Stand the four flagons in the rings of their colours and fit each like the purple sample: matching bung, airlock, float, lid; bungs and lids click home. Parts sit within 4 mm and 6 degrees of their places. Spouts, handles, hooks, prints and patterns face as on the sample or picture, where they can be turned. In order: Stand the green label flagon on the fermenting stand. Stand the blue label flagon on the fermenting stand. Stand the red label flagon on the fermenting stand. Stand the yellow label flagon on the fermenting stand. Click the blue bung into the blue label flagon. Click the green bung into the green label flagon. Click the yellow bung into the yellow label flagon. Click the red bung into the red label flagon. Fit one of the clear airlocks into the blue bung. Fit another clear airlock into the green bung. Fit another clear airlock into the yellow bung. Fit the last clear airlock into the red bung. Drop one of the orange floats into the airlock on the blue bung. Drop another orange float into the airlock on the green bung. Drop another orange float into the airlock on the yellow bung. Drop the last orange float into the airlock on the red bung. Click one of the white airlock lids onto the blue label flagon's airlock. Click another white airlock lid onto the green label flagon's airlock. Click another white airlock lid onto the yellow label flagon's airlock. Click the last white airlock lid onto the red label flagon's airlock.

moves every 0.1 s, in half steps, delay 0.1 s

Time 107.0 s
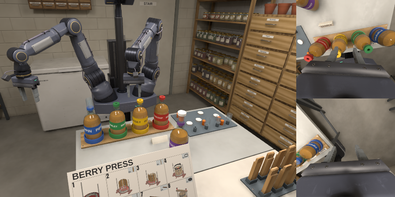C526 R350606461500600500402500518060e393520520 L484608481500600500400500491048e510520548

L604528519501486498500
L606528520498486499500
L606530518498484499500
L604528517500484500500
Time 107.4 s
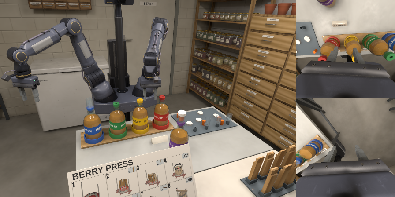C526 R350606461500600500402500518060e393520520 L507615484500600500402500480048e519519552

L604528517500486500500
L606530518501486498503
L604528519501486498500
L602528519500486500500
